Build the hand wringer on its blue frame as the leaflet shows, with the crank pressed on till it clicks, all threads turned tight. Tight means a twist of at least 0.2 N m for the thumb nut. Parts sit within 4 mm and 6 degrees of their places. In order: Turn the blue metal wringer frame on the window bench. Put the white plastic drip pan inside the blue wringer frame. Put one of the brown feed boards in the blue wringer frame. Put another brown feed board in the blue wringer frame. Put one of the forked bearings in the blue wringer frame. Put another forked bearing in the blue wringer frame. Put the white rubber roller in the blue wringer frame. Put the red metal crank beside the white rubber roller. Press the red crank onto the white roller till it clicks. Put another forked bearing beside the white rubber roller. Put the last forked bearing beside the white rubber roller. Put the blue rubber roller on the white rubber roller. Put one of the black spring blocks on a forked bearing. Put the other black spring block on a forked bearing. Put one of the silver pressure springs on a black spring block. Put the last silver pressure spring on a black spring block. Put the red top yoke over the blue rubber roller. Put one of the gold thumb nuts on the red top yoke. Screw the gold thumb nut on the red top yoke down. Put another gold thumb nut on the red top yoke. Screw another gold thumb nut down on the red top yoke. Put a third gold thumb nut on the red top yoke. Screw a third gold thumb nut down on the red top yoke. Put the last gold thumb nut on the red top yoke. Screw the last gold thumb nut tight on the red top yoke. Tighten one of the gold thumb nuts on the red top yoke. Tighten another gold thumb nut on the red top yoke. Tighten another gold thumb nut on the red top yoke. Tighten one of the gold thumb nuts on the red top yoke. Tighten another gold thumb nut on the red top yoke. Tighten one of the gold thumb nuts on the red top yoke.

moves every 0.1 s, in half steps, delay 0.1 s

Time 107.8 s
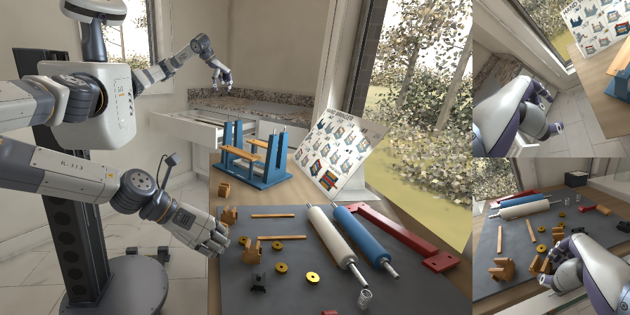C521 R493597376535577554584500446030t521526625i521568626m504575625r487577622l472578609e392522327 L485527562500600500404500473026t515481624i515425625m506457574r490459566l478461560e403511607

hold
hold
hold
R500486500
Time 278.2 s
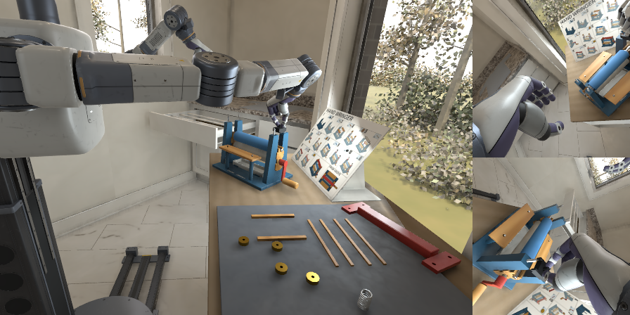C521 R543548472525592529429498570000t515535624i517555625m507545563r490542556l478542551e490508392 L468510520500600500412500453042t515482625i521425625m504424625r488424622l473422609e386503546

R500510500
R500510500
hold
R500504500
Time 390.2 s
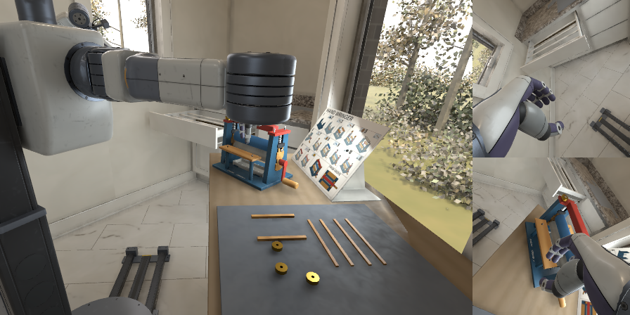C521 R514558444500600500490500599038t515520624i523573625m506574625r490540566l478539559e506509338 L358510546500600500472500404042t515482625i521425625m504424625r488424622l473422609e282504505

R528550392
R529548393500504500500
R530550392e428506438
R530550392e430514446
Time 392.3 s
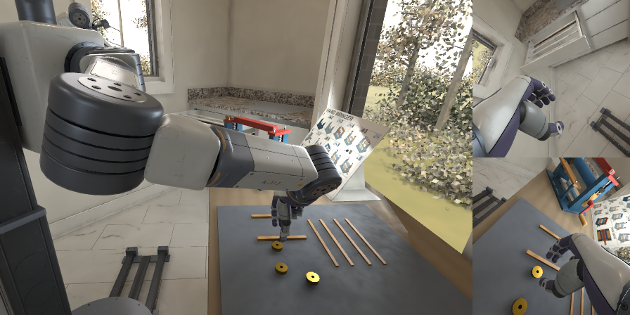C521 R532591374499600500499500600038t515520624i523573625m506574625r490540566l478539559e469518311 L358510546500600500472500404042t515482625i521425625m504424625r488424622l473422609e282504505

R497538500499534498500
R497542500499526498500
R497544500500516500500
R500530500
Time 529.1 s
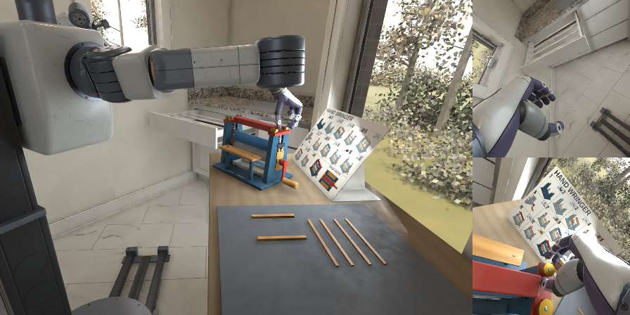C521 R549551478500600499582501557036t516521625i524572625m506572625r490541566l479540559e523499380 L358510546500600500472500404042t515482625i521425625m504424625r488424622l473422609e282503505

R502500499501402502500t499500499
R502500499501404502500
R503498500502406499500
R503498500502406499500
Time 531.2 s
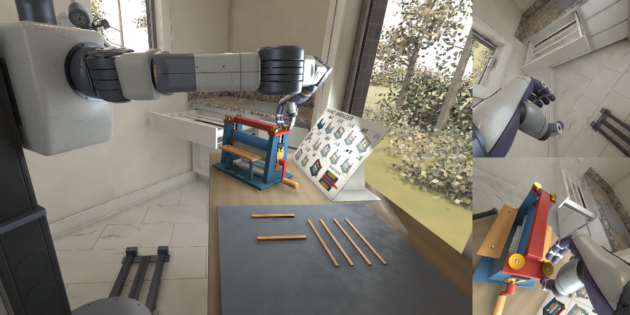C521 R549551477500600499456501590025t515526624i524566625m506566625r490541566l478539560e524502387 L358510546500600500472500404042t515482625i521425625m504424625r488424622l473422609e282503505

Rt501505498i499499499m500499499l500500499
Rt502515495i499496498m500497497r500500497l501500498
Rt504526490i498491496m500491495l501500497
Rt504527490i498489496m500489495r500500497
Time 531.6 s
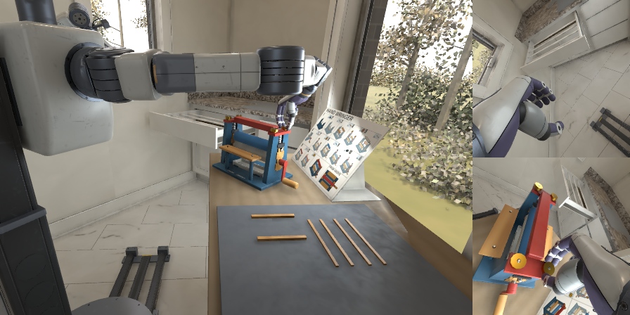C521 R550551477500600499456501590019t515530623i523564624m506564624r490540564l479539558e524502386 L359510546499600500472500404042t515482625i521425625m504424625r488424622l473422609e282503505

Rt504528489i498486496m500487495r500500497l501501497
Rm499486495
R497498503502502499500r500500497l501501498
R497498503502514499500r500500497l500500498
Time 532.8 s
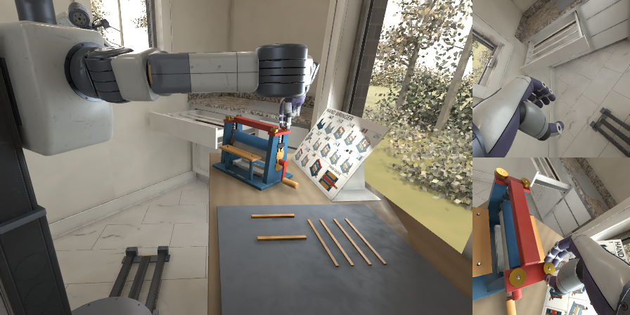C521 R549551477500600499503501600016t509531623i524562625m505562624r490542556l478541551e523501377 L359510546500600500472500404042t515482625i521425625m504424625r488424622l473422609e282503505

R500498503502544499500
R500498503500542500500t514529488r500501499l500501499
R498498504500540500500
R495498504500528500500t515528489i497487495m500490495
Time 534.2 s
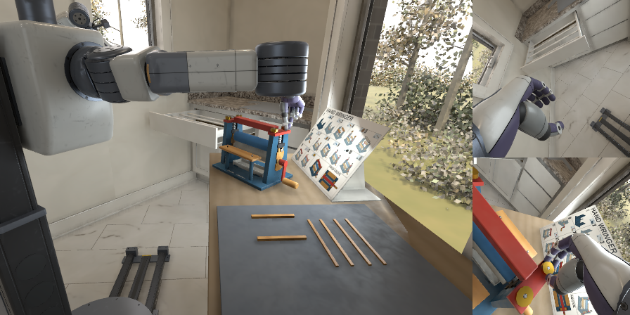C521 R550551477501600500549499587014t508532623i524563625m505560623r490543555l478542550e522501374 L359510546499600500472500404042t515482625i521425625m504424625r488424622l473422609e282503505

hold
Rt519529487i498483493m500497499
hold
Rt514522491i499486495m500499500
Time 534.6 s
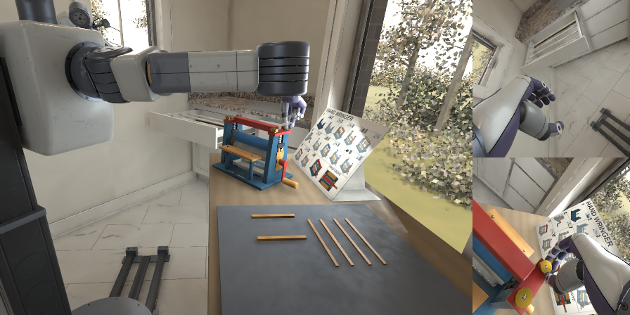C521 R551551476500600500553500585012t512533623i522564625m505556621r490543555l478542550e522501374 L359510545499600500472500404042t515482625i521425625m504424625r488424622l473422609e282503505

Rt505507498i499495499m500499500
Rt500499500i500501500m500501500
Rt500497500i499503500m500503500
R488498507t502496500i500505500m500505500
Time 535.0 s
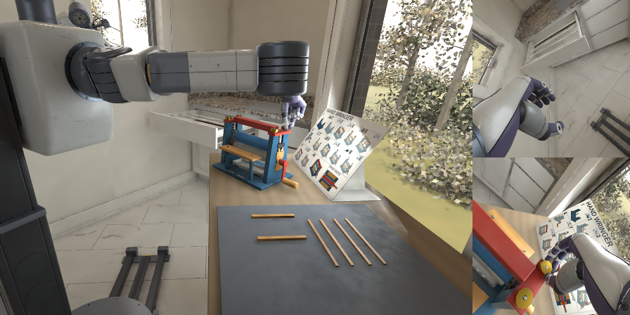C521 R551551477500600500553500585016t509530623i522564625m505557622r490543555l478542550e522501375 L359510546499600500472500404042t515482625i521425625m504424625r488424622l473422609e282503505

Rt506491501i500509501m500512502r500498504l500498504
Rt508492501i501505501m501514503r500499504l500499503
Rt505494501m502514502r500498507l501498506
R502502499t501499501i501500500m501505502r500499504l501499503
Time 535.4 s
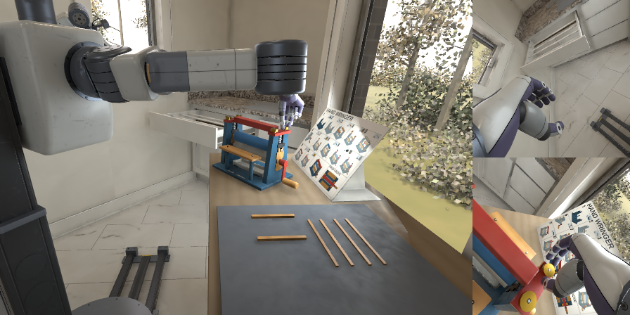C521 R549550478500600500552500585036t515521624i523572626m506571624r490541559l478540553e523501375 L358510546500600500472500404042t515482625i521425625m504424625r488424622l473422609e282503505

Rm500499500l500500502
Rt499502500m500497500r500500502l500500502
hold
Rr500500502
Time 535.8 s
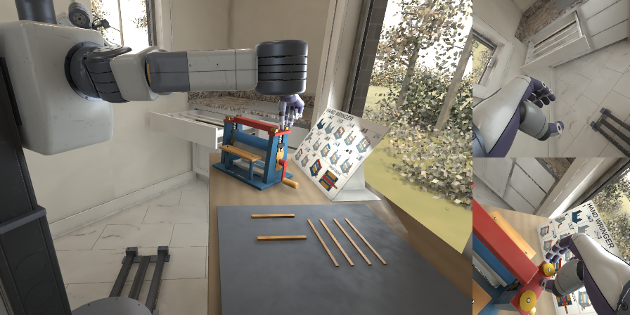C521 R549551478500600500552500585036t515521624i523572626m506572625r490540564l478539558e522501375 L358510546500600500472500404042t515482625i521425625m504424625r488424622l473422609e282503505

Rr500500502l500500502
hold
hold
R499500498
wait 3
R500500500500472500500
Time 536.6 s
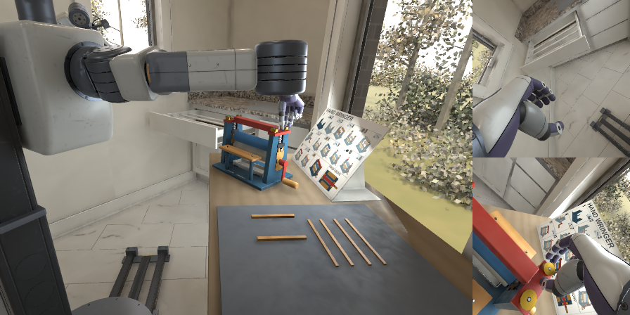C521 R549551477500600500552500585035t515522624i523572626m506572625r490540566l478539559e522501375 L358510546500600500472500404042t515482625i521425625m504424625r488424622l473422609e282503505

R500500500500444500500e499496498
R502500499500426500500
R503498500502422499500
R500500500500422500500
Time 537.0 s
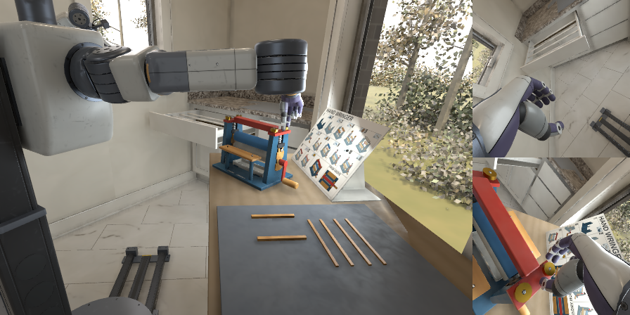C521 R549551477500600499521501598035t515522624i523572626m507572625r490540566l478539559e523501376 L358510546500600500472500404042t515482625i521425625m504424625r488424622l473422609e282504505

R500500500500422500500
R498500501500422500500
R501500502500428500500
R500500500500450500500
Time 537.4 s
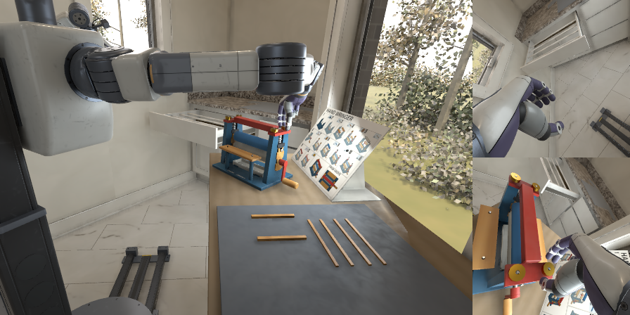C521 R549551477500600499471501596035t515522624i523572626m507572625r490540566l478539559e524502384 L358510546500600500472500404042t515482625i521425625m504424625r488424622l473422609e282503505

R500500500500476500500
hold
hold
hold
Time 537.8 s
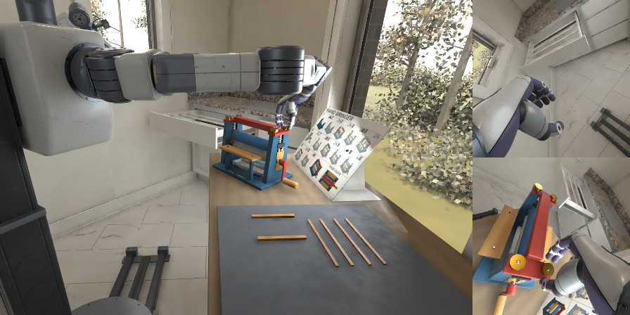C521 R549550477500600500456501590035t515522624i523572626m507572625r490540566l478539559e524502387 L358510546500600500472500404042t515482625i521425625m504424625r488424622l473422609e282503505

R500502500t500511500i500489500m500489500
R499502498
Rt500504499i500497499m500499499
Rt501512496i499496498m499498498r500500499l501500498
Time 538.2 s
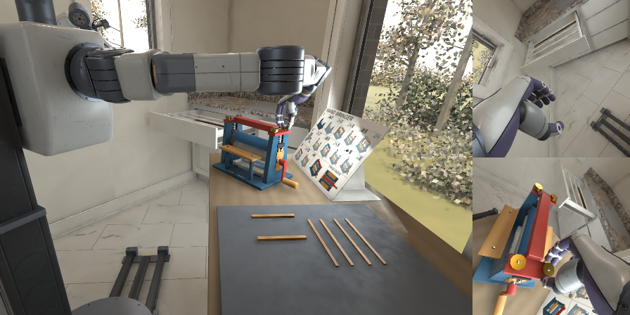C521 R549551477500600499456501590021t515528625i524563626m507564625r490540566l478539559e524502386 L359510546500600500472500404042t515482625i521425625m504424625r488424622l473422609e282503505

Rt503523492i499491496m499492496r500500497
Rt504530488i498487495m499487495l501500497
Rt503528489r500500497
Rt503529488i498487496m500487495r500500497l500500498
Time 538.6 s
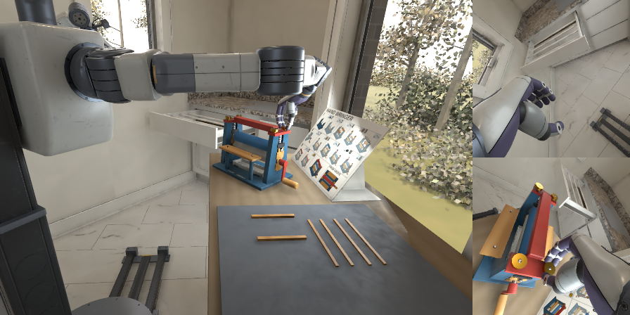C521 R549551477500600499456501590017t515531623i523562624m506564624r490540563l479540557e524502386 L359510546499600500472500404042t515482625i521425625m504424625r488424622l473422609e282503505

Rl500500498
R500500503500502500500r500500497l500501498
R498500504500516500500l501501498
R498500504502530499500r500501497l500501498
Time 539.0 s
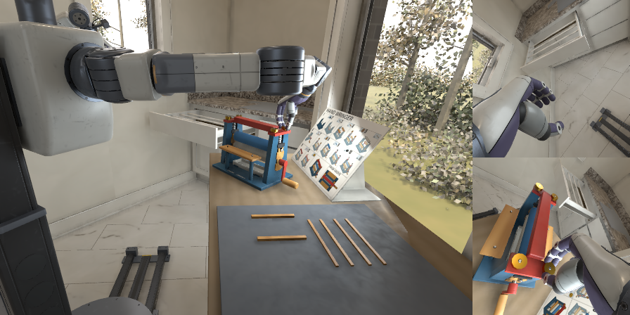C521 R549551477500600499457501590017t515531624i523561624m506564624r491540560l479540554e524502385 L358510546500600500472500404042t515482625i521425625m504424625r488424622l473422609e282503505

R498500504502540499500e497492468
R500500503501542502500l500500498
R501500504501542502500t506529488i498489496m499486494r499501498l500501498
R501500504500544500500
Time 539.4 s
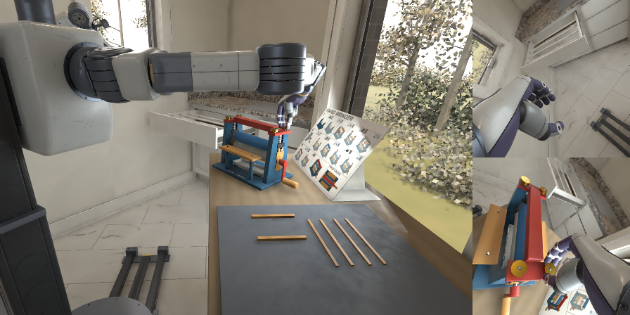C521 R549551477500600500480500598017t511531623i524560624m507565624r491541557l479541552e523501379 L358510546500600500472500404042t515482625i521425625m504424625r488424622l473422609e282503505

R504500505502544499500
R504500505502544499500t511530488r500502499
R504498505500544500500
R504498505500544500500t514529488r500501500
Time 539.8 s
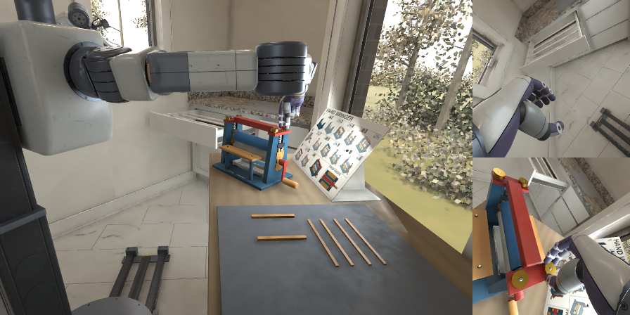C521 R549551477500600500507500600015t508532623i524559624m506565624r490543556l478542551e523501376 L358510546500600500472500404042t515482625i521425625m504424625r488424622l473422609e282503505

R507498505500544500500
R507498505502542499500t517529488m499485494
R507498505502530499500
Rt519530487m499484493
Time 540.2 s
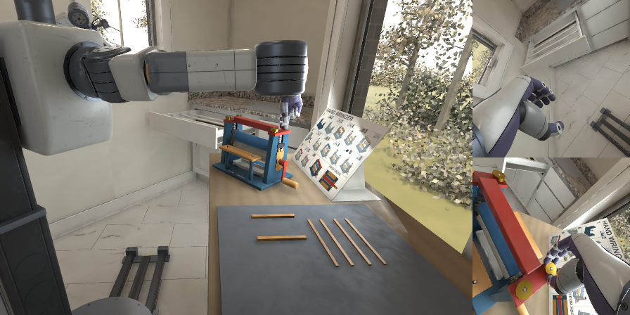C521 R548551477500600500532500595015t507532623i524558624m506565625r490543556l478542551e522501374 L358510546500600500472500404042t515482625i521425625m504424625r488424622l473422609e282503505

hold
hold
Rt511516496i498496499m500492497
Rt499500500i500499500m500499500
Rt500498500i500502500m500502500
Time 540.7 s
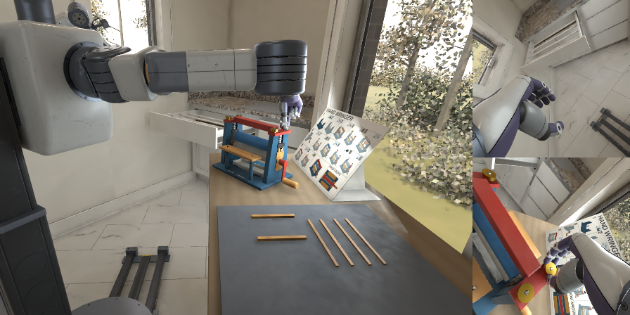C521 R548551477500600500534500594016t506530623i524558624m506566625r490543556l478542551e522501374 L358510546500600500472500404042t515482625i521425625m504424625r488424622l473422609e282503505

Rt501496500i500505500m500504500
Rt504492500i500510500m500509500r500499502l500499501
R502500499500502500500t507492501i500511501m500505501r500497503l501497503
Rt507494501i499508501r500499505l500499504
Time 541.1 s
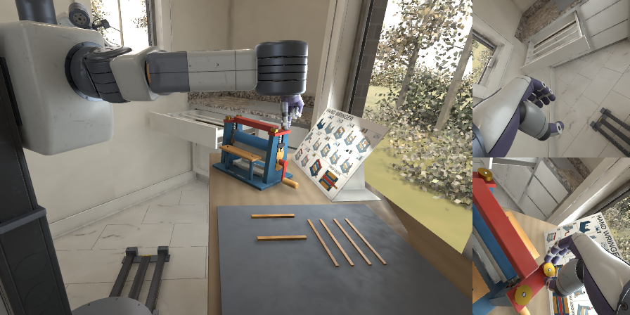C521 R549551478500600500536500593033t509522624i525568624m506572625r490542558l478540552e522501375 L359510546499600500472500404042t515482625i521425625m504424625r488424622l473422609e282503505

Rt505499501i499504501r500499504l500499503
Rl500501504
Rt501501500r500500502l501499504
Rt501501500r500500502l501499504
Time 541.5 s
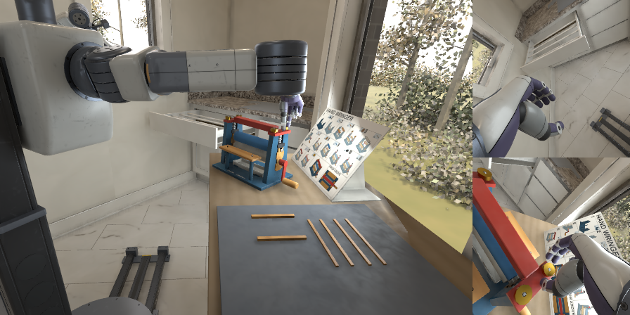C521 R549551477501600500536500593036t514521624i524572625m506572626r490541562l478540557e522501374 L358510546500600500472500404042t515482625i521425625m504424625r488424622l473422609e282503505

Rr500500502
Rr500500502
R500496500r500500502
R500480500r500500502
R500456500e498482501
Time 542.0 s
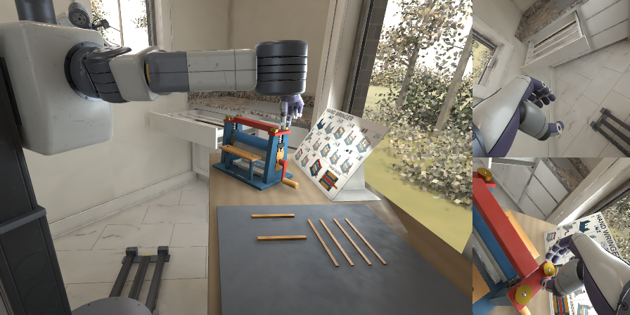C521 R549550477500600500536500593036t515521624i524572625m506572626r490541565l479539559e522501374 L358510546500600500472500404042t515482625i521425625m504424625r488424622l473422609e282503505

R500426500
R497408503500498500500
R480410511500488500500
R465426521498476501500
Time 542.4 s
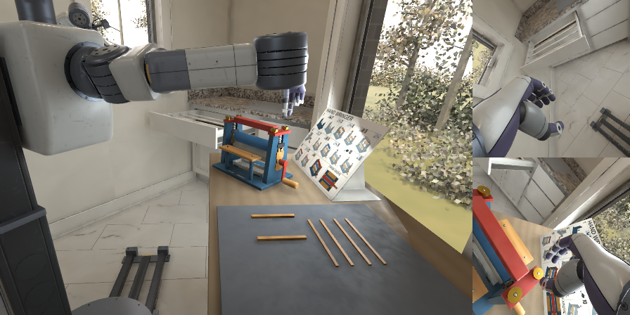C521 R548534478500600500534499594036t515521624i524572625m506572626r490541566l479539559e522497375 L358510546500600500472500404042t515482625i521425625m504424625r488424622l473422609e282503505

R453460531497466500500
R448488538499460498500
R444510539500458500500
R444516539501458502500
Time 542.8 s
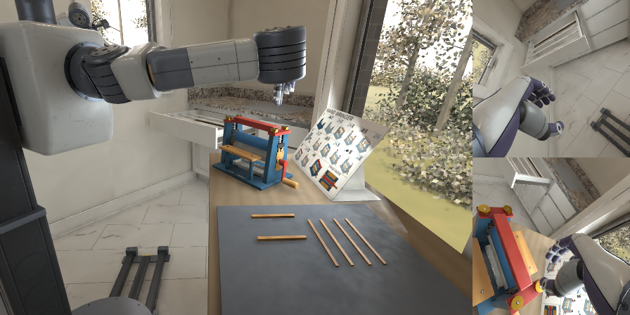C521 R539530484501600500510500599036t515521624i524572625m506572626r490541566l479539559e523495381 L358510546500600500472500404042t515482625i521425625m504424625r488424622l473422609e282503505

R444518536500460503500
R444518536500460500500e502496537
R442518537500460500500e500494538
R442518537500460500500e500496541
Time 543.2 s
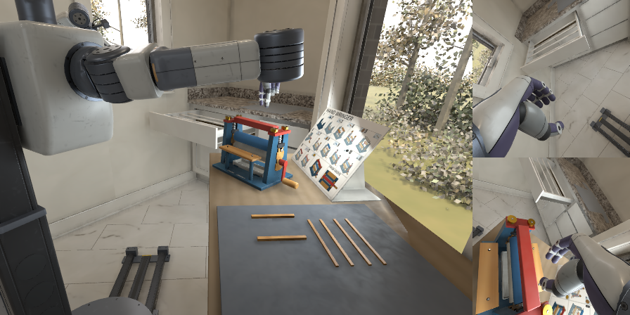C521 R528533491501600500484501599036t515521624i524572625m506572626r490541566l479539559e523494388 L359510546499600500472500404042t515482625i521425625m504424625r488424622l473422609e282503505

R442518537500458500500e500500547
R445518537500458500500
R445520537498460501500
R445518537500460503500
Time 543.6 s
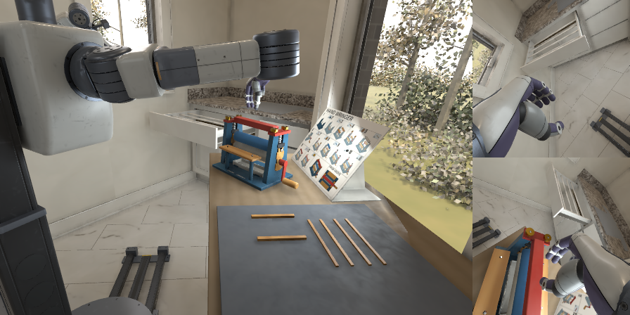C521 R517537498501600499458501591036t515521624i524572625m506572626r490541566l479539559e523495397 L358510546499600500472500404042t515482625i521425625m504424625r488424622l473422609e282503505

R442518537501460502500
R444518536500460500500
R444518536500460500500e488502561
R444516536500458500500
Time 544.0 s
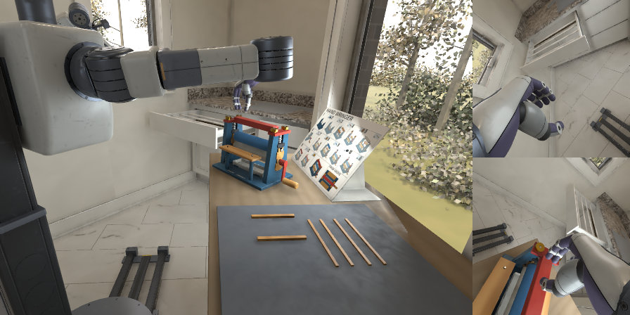C521 R507540505501600499435501576036t515521624i524572625m506572626r490541566l479539559e521496408 L358510546499600500472500404042t515482625i521425625m504424625r488424622l473422609e282503505

R445518534500460500500
R450516533500464500500
R462512526500474500500
R474508516500482500500
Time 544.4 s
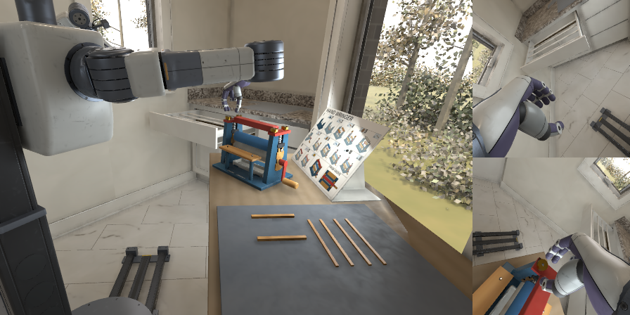C521 R497543512501600499419501559036t515521624i524572625m506572626r490541566l479539560e518498420 L358510546499600500472500404042t515482625i521425625m504424625r488424622l473422609e282503505

R488502507
hold
hold
hold
R500502500
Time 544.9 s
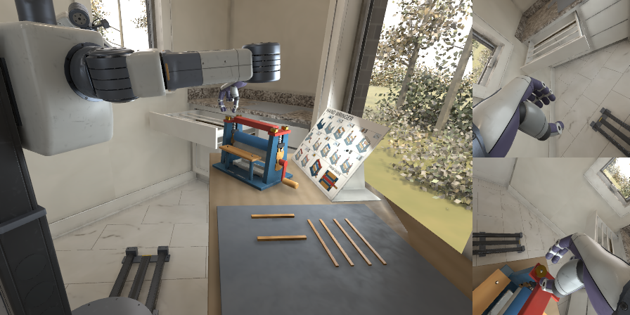C521 R496543512501600499417501556036t515521624i524572625m506572626r490541566l479539560e518498421 L358510546500600500472500404042t515482625i521425625m504424625r488424622l473422609e282503505

R500508500
R502518499501500502500
R502526499
R502528499
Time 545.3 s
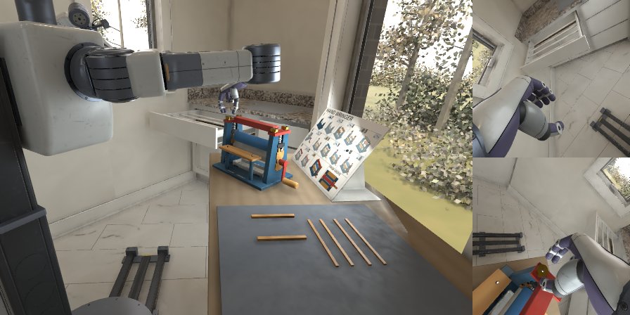C521 R496546512500600500417500556036t515521624i524572625m506572626r490541566l479539559e518500421 L358510546500600500472500404042t515482625i521425625m504424625r488424622l473422609e282503505

R500524500
R500522500e500502500
R500516500
R500510500
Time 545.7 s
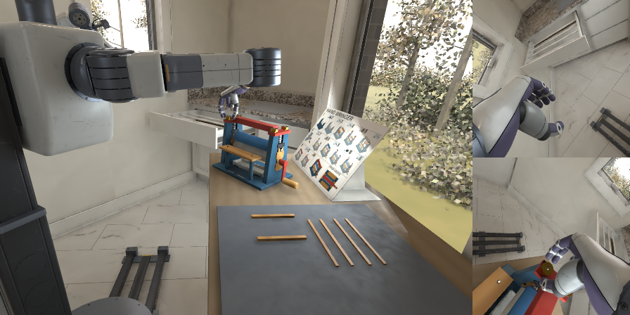C521 R496550512500600500417500556035t515522624i524572625m506572626r490541566l479539559e518501421 L358510546500600500472500404042t515482625i521425625m504424625r488424622l473422609e282504505

R500504500
hold
hold
R497498500t500506500i500494500m500493500
R496498501t500503500i500498500m500498500
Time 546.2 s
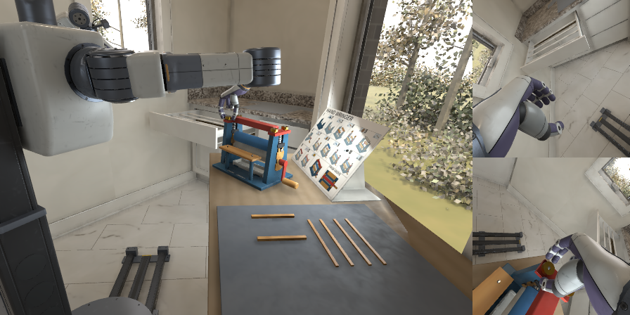C521 R496551512500600500417500556033t515523624i524571625m506571626r490541566l479539559e518501421 L358510546500600500472500404042t515482625i521425625m504424625r488424622l473422609e282504505

Rt501513498i499493499m500493498r500500499l500501499
Rt502524493i499488497m500488496r500500497l500500497
Rt500499500i500495500m500495500r500500501l500500501
Rt500499500i500502501m500502501l500500501
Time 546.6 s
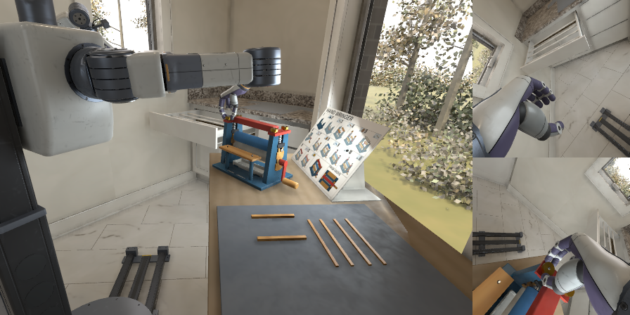C521 R496551512500600500417500556020t515529624i524563625m506564625r490541564l479539558e518501421 L359510546499600500472500404042t515482625i521425625m504424625r488424622l473422609e282504505

Rt501511497i499497499m500496498r500500501l501500500
Rt502525492i499491497m499490496r500500497l501500497
Rt503532487i498487495m499487494
R498498501498502501500t503530488r500500497l501500497
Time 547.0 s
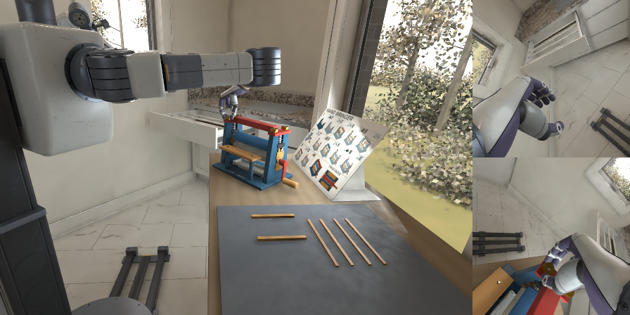C521 R496551512500600500417500556018t516530624i523562624m506563624r490540563l479539557e518501421 L359510546499600500472500404042t515482625i521425625m504424625r488424622l473422609e282504505

R496498501498514501500t503530488i498487496m500486494r500500497
R497498503500528500500l500500498
R497498503500538500500r500500497l500500498
R497498503500540500500l500500498
